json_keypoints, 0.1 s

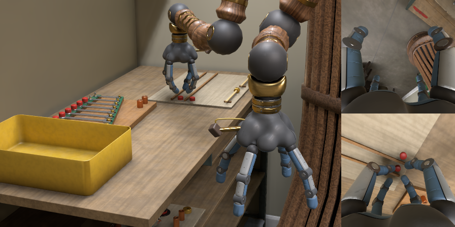R 175 -622 58, 0 0 -100, 94 35 0, 30, tips 0 -24 179, 38 0 178, 1 25 179, -38 0 177. L 477 328 105, 0 0 -100, 44 -90 0, 195, tips 0 110 179, 110 0 179, 0 -110 179, -110 0 179. Base. Camera 1157 1236 653, -43 -85 -32, -89 46 -2
{"right": {"points": [175.1, -621.8, 178.4, 151.3, -630.2, 58.5, 197.9, -612.9, 58.3], "thumb": [0.0, -24.4, 179.0], "index": [37.9, -0.3, 177.8], "middle": [0.6, 24.9, 179.1], "ring": [-37.8, -0.1, 177.5]}, "left": {"points": [477.3, 328.5, 224.8, 524.2, 231.5, 104.9, 429.2, 424.8, 104.8], "thumb": [0.0, 109.7, 178.8], "index": [109.8, 0.0, 178.8], "middle": [0.0, -109.8, 178.8], "ring": [-109.8, 0.0, 178.8]}, "base": [0.0, 0.0, 0.000]}

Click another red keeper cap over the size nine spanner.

{"right": {"points": [175.2, -622.4, 168.5, 152.2, -631.2, 48.4, 198.9, -613.8, 48.5], "index": [42.9, -0.3, 177.8], "middle": [0.6, 25.0, 179.0], "ring": [-43.8, -0.1, 178.5]}, "base": [0.0, -0.1, 0.000]}
